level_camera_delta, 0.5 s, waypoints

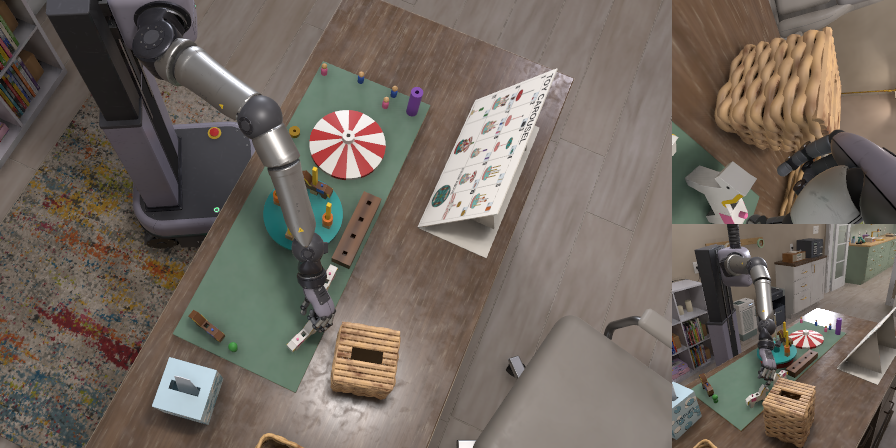R 3 1560 353, -36 87 -35, 70 0 -72, 27, tips 13 12 104, 13 67 105, 6 36 62, -8 34 55. Base. Camera 1671, 3 93 35, 100 -4 0

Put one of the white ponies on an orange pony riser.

R499536497499499500489t500507500i499491500m500500500r500500500 B500500500
